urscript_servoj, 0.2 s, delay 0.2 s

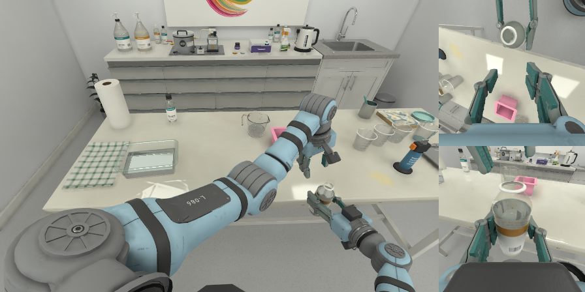R joints 41 -13 36 68 -45 -93, 593 92 93, 52 81 -28, 85 -52 6, 49. L joints 63 -5 55 4 -100 62, 607 146 188, 30 -13 -94, -79 53 -32, 54. Torso joints 488. Camera 83 58 647, 56 52 -65, 68 -73 0
servoj([0.7216, -0.2355, 0.6366, 1.1884, -0.7890, -1.6282]) # right
rq_move(151) # right
servoj([1.1016, -0.0796, 0.9542, 0.0781, -1.7396, 1.0817]) # left
rq_move(140) # left
set_torso([0.488])

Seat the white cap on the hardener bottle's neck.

servoj([0.7193, -0.2358, 0.6422, 1.1854, -0.7901, -1.6247]) # right
rq_move(171) # right
servoj([1.0270, 0.0433, 0.9370, 0.1748, -1.5752, 1.6994]) # left
